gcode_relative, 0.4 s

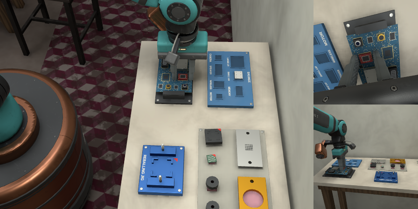R 658 186 34, 0 0 -100, -90 -43 0, 29. Camera 990 -457 799, -34 54 -77, 87 49 -5

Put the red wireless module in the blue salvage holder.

G91 G1 X0.2 Y0.0 Z0.6 A0.3 B0.5 C0.0 S0.0
